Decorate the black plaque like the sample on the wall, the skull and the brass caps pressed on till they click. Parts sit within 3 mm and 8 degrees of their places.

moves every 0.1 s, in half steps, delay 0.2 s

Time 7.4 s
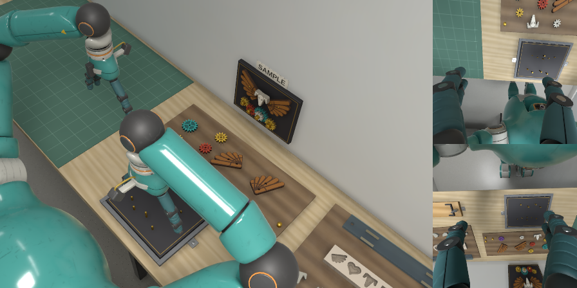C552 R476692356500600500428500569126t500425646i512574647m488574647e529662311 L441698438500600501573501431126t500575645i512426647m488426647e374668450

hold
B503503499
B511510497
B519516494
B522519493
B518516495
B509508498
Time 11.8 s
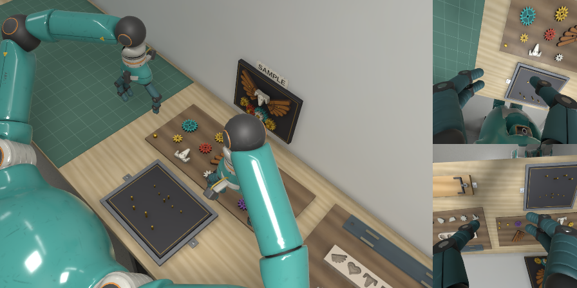C552 R521699362499600500429499570076t500448646i512541643m488541643e537676298 L458717453499600501587501451076t500551645i512459643m488459643e386673467

R532526495500500497500t500509490 L543566514500476500500t500491490i500510497m500510497
L543566514501478498500t500488487i500506499m500506499
Rt500504494 L540568512501478498500t500489490i500505499m500505499
Rt500503495 L540568512498478499500t500492495
Rt500503500i500499500m500499500 L538564510498480499500t500494499e536520501
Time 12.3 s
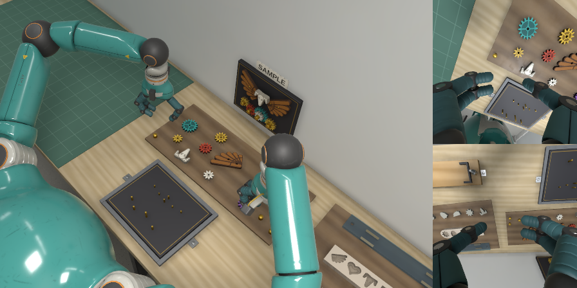C552 R536707360500600500429500570052t500463635i512533632m488533632e538681292 L471738457499600500596501473040t500533633i512476631m488476631e399680469

Rt500506501i500495499m500495499 L534560509501482498500t500495500
R500500500t500500499i500501500m500501500 L525550507501486498500t500495500
Rt500499497i500502500m500502500 L517538504500492500500t500497500
L510528503500496500500
L506520502501498498500
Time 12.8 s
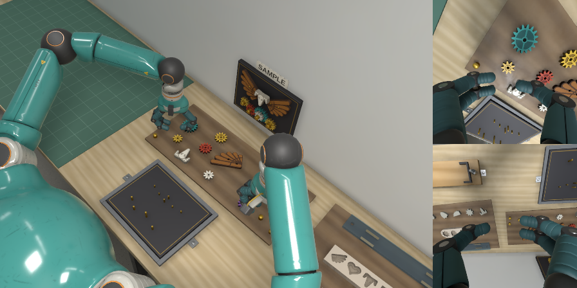C552 R536707360500600500429500570047t500467633i512531632m488531632e538681292 L480754459500600500599500489029t500524630i512478630m488478630e407686469

L500512500
hold
L500500500
hold
L500504500
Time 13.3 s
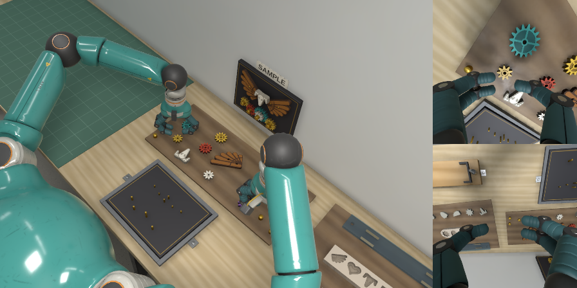C552 R536707360500600500429500570050t500466631i512533632m488533632e538681292 L481757460500600500600500491028t500523630i512478630m488478630e408687469

L502518501500502500500
L503534503500506500500
L502534501
L499528502
L500518500
L500512500
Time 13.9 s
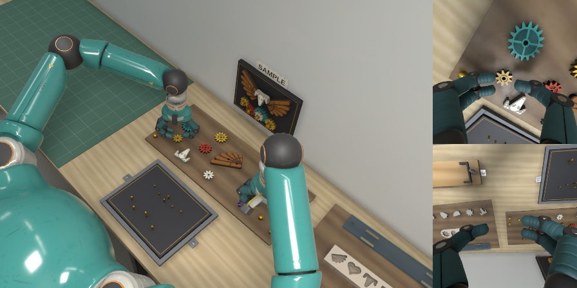C552 R536707360500600500429500570050t500466631i512533632m488533632e538681292 L481764460500600500599500488028t500523630i512478630m488478630e409691470

L500506500
hold
hold
L500500500t500496500i500504500m500504500
Li500505500m500505500
Lt500496499
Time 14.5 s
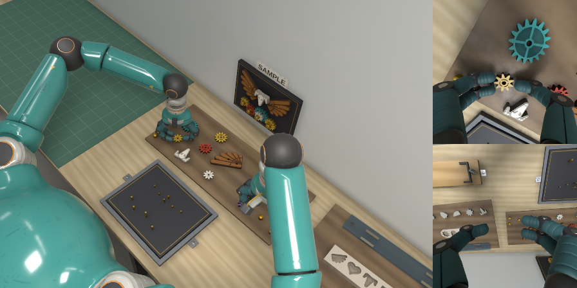C552 R536707360500600500429500570050t500466631i512533632m488533632e538681292 L481766460500600500599500488028t500523630i512478630m488478630e409691470

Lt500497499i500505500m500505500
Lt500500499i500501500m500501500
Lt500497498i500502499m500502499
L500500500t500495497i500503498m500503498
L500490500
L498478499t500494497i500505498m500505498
